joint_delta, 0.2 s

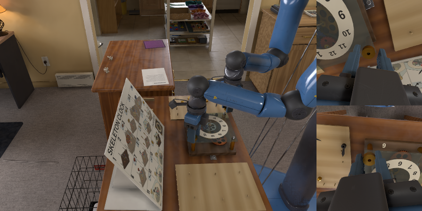R joints -36 -5 116 0 -111 -159, 339 -31 113, 0 0 -100, -25 97 0, 26. L joints -12 13 91 0 -104 160, 508 128 98, 1 0 -100, 52 85 0, 37. Torso joints 759. Base. Camera 644 834 752, 0 -81 -58, -100 2 -2

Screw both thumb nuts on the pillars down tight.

R502503494500503499475 L500500500500500499500 B500500500
